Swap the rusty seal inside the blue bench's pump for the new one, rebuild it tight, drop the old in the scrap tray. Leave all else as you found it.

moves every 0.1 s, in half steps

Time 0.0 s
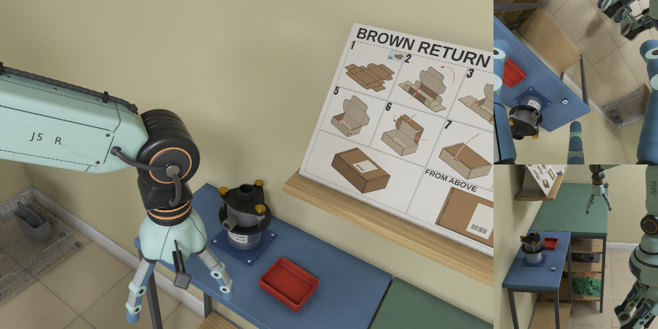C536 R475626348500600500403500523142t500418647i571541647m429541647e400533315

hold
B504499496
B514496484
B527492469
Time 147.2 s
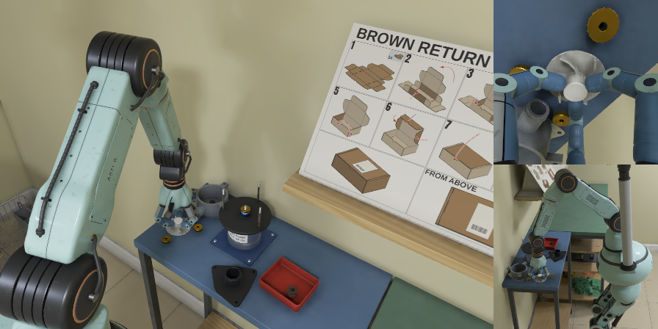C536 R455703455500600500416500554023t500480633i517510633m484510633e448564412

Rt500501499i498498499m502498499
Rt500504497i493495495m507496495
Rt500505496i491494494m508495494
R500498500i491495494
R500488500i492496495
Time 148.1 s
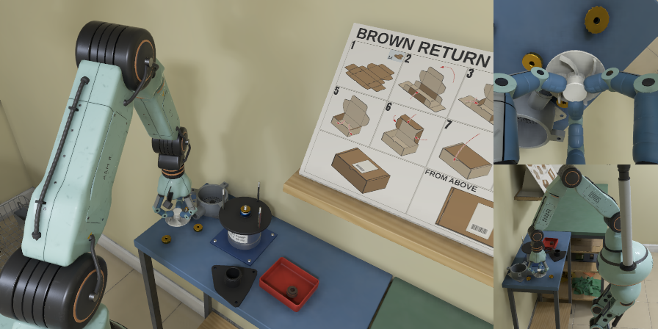C536 R455694455500600500416500554021t500480632i516509632m485509632e446557405

R505382496t500507496i490494493m509495494
R521382495i489494493m510494493
R541390491
R571412485499498502500
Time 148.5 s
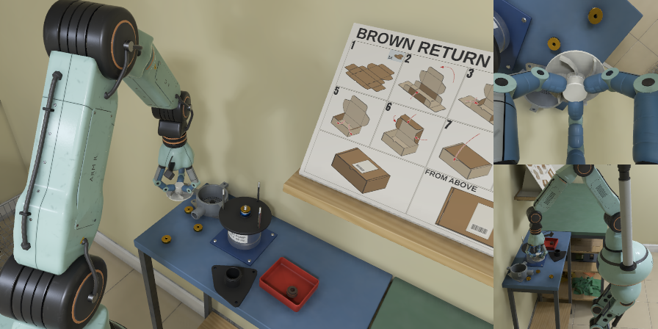C536 R460666454500600500416500554021t500481632i516509632m485508631e444545390

R593434481
R611460477
R617482476
R617492476
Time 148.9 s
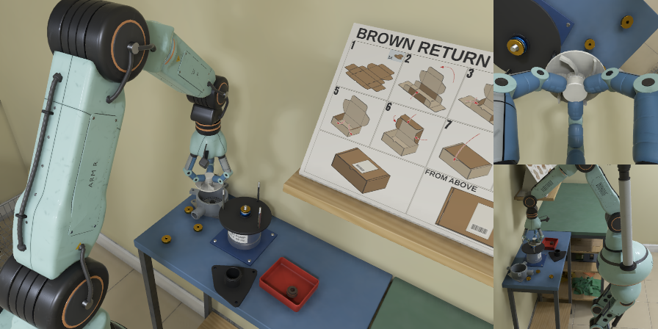C536 R482656449499600500415499553021t500481632i516509632m485508631e450544384

R614498477
R591512480
R564530487
R532548494
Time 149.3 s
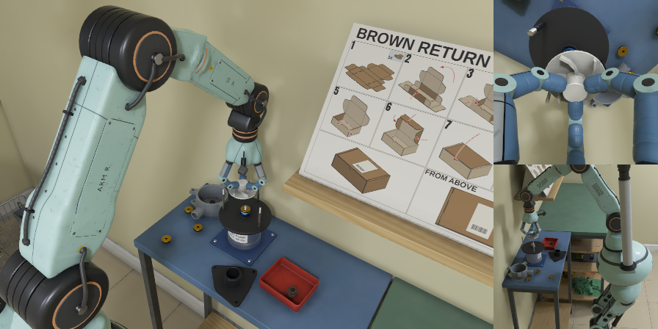C536 R502659445499600500415499553021t500481632i516509632m485508631e459547386

R513560499
R503548500
R500528500
R498514499
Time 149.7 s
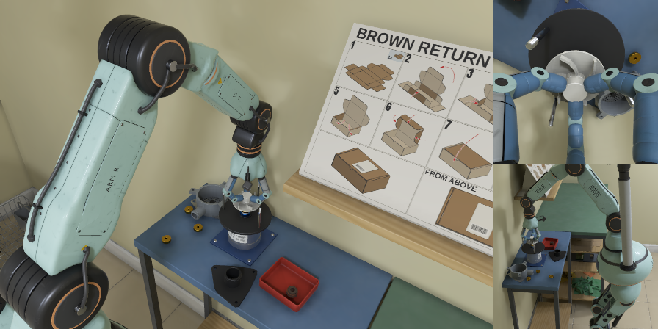C536 R504668445500600500415500553021t500481632i516509632m485508631e462551390

hold
hold
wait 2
R499502502
R497506500
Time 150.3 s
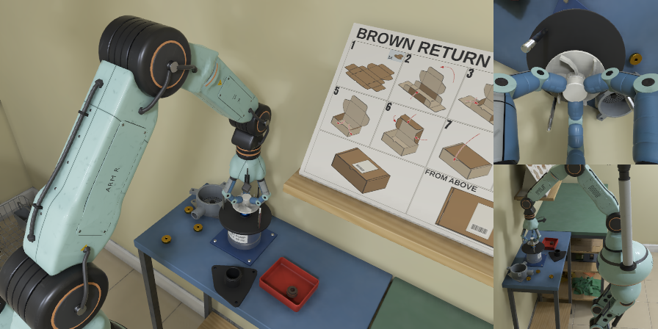C536 R503670445500600500415500553021t500481632i516509632m485508631e462551390

R498510499
R500512500
R500510500
R500510500
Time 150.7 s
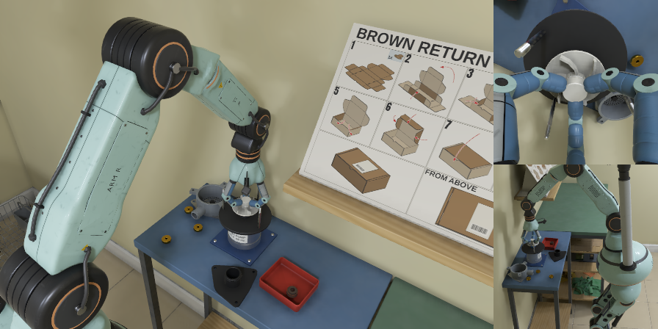C536 R503672444500600500415500553021t500481632i516509632m485508631e463552391

R500508500
hold
Ri489493492m511495493
hold
Ri490493493
Rt500503498i495497497m505497497
Rt500499500i500500501m500500501
Rt500497500i502501500m498501500
Rt500496500i504502500m496502500
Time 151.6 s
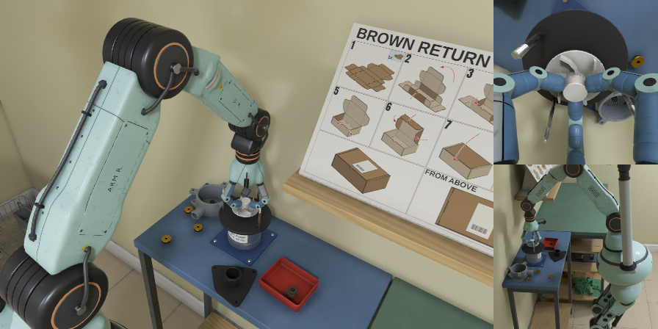C536 R503673444500600500415500553024t500478632i517510632m483509632e463553391

Rt500488501i511506500m489506500
Rt500487507i522513514m477513514
Rt500476514i522513513m477513513
Rt500479513i518511511m482511511
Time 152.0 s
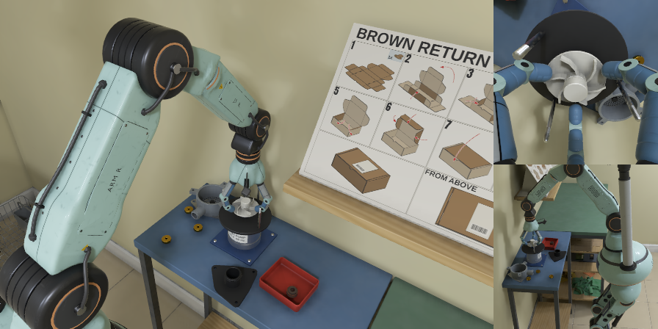C536 R503673444500600500415500553070t500458643i538522644m462522644e463552391

Ri511506504m490506504
Rt500494502
R500498500i502501501
hold
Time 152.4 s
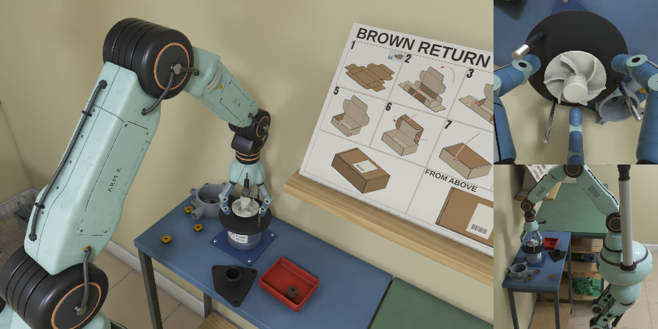C536 R503673444500600500415500553088t500448647i545526647m455526647e463553391

hold
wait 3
R500492500
R500480500
R500462500
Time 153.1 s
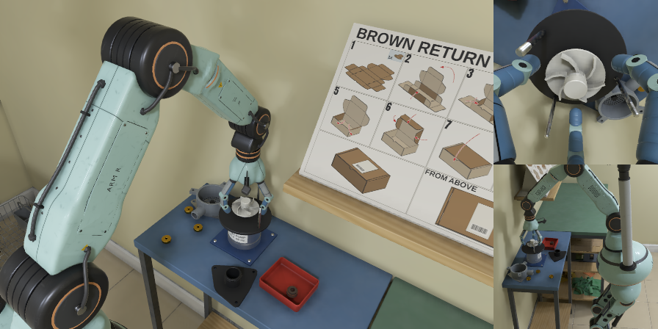C536 R503670444500600500415500553088t500448647i545526647m455526647e463552390

R500444497
R498446493500504500500
R495458486500512500500
R493476475499532502500
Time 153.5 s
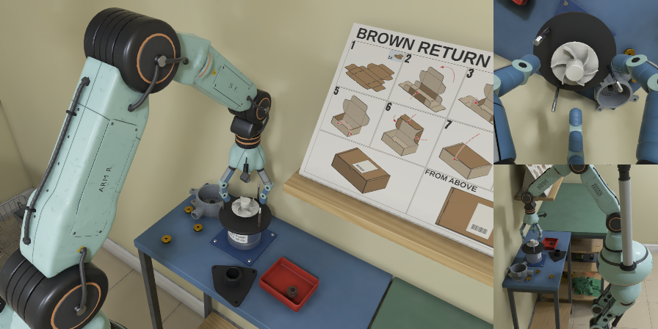C536 R503660443500600500417500556088t500448647i545526647m455526647e459547385

R490486463499556502500
R488496459500566500500
R488502462500564500500
R493510472500544500500
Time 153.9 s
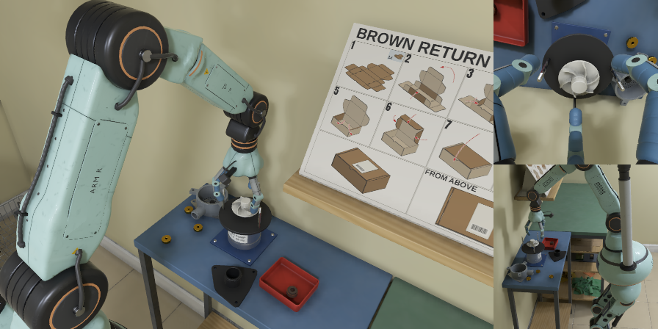C536 R500658435500600501451499587088t500448647i545526647m455526647e456543380

R496518485500518500500
R498516493
hold
hold
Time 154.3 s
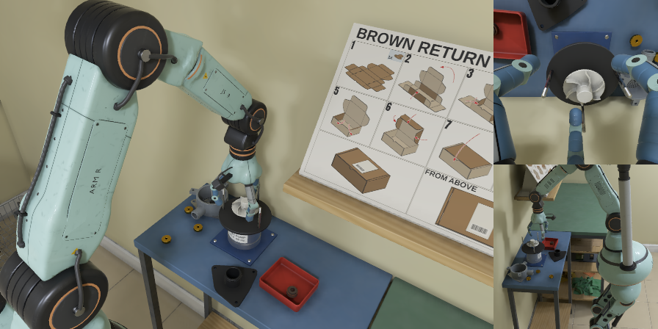C536 R500661433500600501458499591088t500448647i545526647m455526647e456543379

R502502501
R508508506
R513518509
R515534511
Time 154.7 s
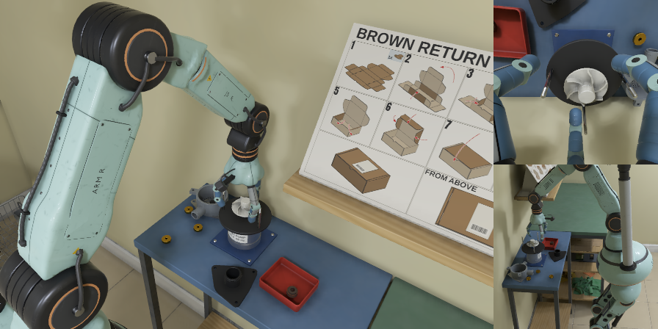C536 R501663434500600501458499591088t500448647i545526647m455526647e458545381

R515546511
R510542507498500499500
R503530500
R501516488
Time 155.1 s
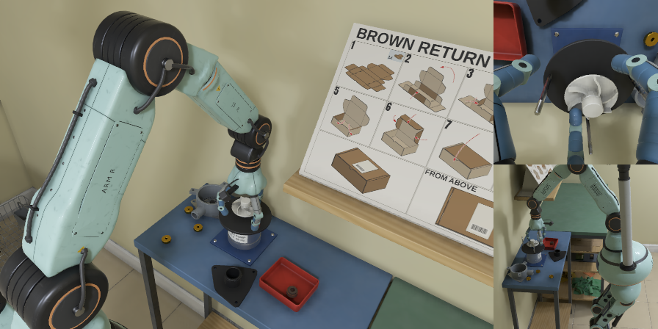C536 R503672435500600500458500591088t500448647i545526647m455526646e462549386

R499504477
R488504466
R476504462
R458504469
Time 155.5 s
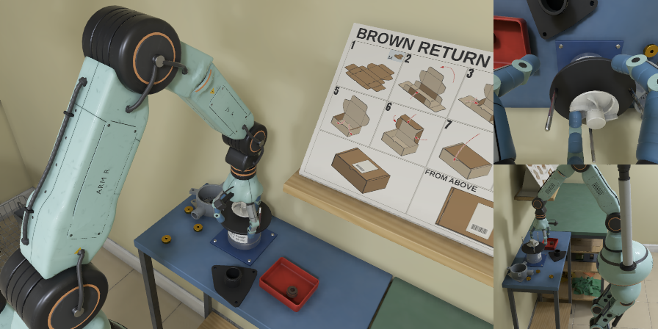C536 R500672428501600501458500591090t500448647i545526647m452527646e460546382

R445504484m504498501
R444504509m505499501
R454504533m506500501
R473504554m505503501
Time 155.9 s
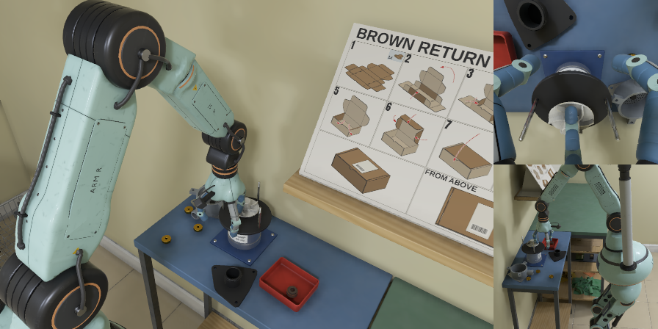C536 R490672431501600501459500591085t500448647i545526647m457520647e455544382

R497504562m501506500
R525504551m499507500
R545504533
R555504510m497508500
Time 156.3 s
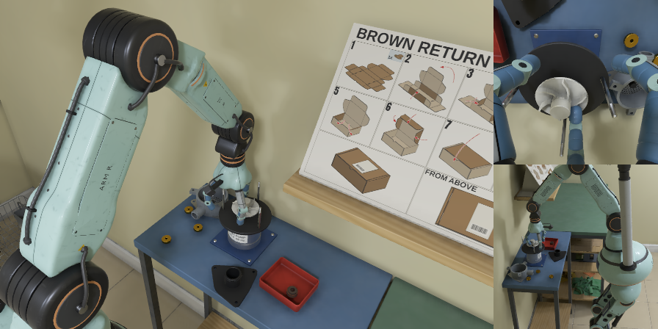C536 R496672440501600500458500591084t500448647i545526647m461524646e458548388

R555504489m495508500
R542504464m492506501
R522504447m490505501
R496504445m489501501
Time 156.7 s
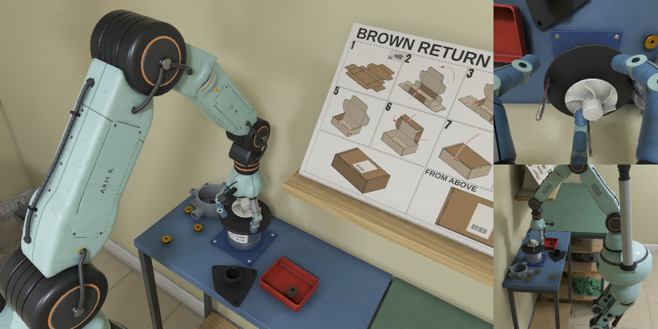C536 R502672432501600501457499590090t500448647i545526647m458534646e461548385

R472504450m490498501
R454504469m494493501
R443504490m501492501
R447502518m509493501
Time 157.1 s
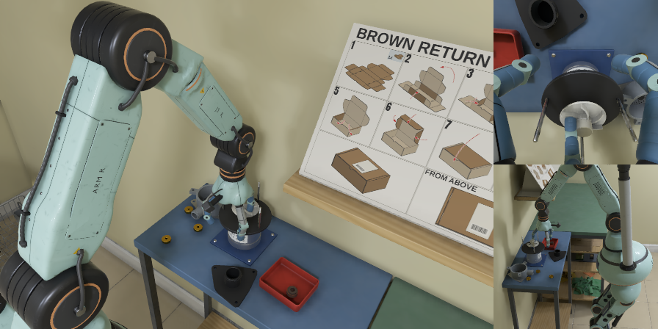C536 R494672428501600501459500591097t500448647i545526647m439522645e457544381

R455502541m515496501
R478504558m515505501
R506506564m506512501
R536506549m499509501
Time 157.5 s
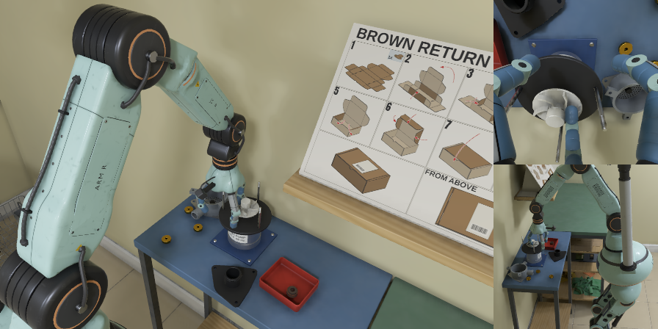C536 R491672439501600500458500591084t500448647i545526647m458518646e456547386

R551504525m499510501
R556504499m497512501
R551504478m494511501
R534504458m491508501
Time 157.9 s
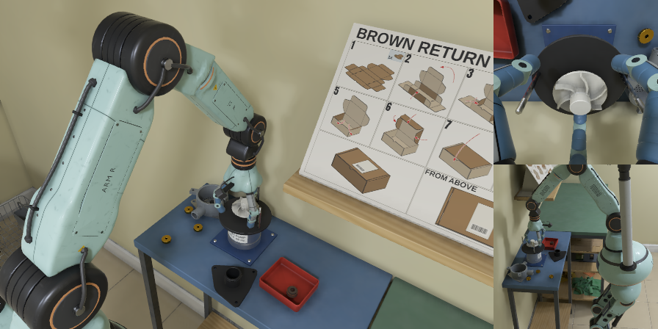C536 R502672437501600500458500591085t500448647i545526647m464530646e461549388

R513504445m490508501
R486504445m490503500
R464504454m493498500
R448504477m500493501
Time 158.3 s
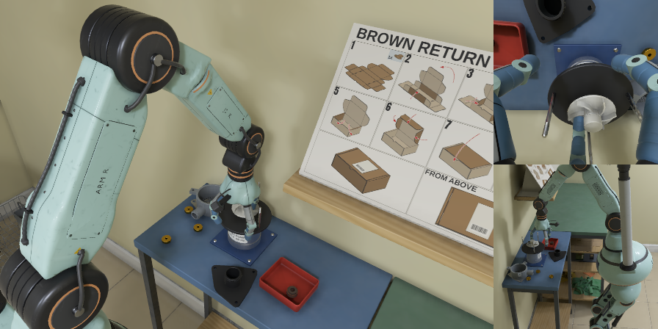C536 R498673427501600501458500591098t500448647i545526647m444536645e459546382

R440502501m506492501
R446502527m514493502
R460502548m521496502
R485504561m520507502
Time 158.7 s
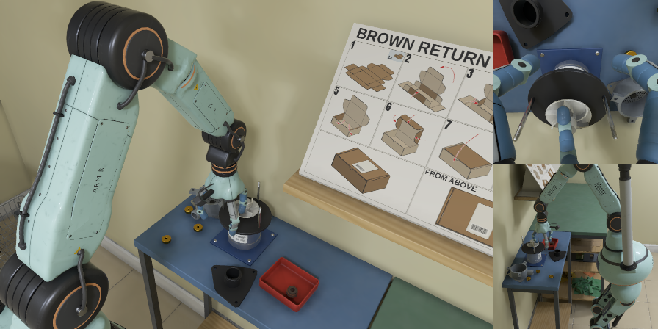C536 R489672433501600501460500592083t500448647i545526647m456509645e455545383

R514506562m509516502
R543508544m501514501
R555504516m498512501
R554504487m496513501
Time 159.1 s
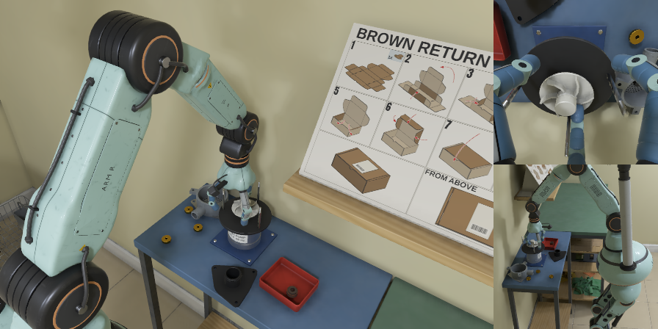C536 R498673440501600500458500591082t500448647i545526647m465524646e460549389

R546504471m491510501
R529504477m490509501
Rm487503501
Rm486501501
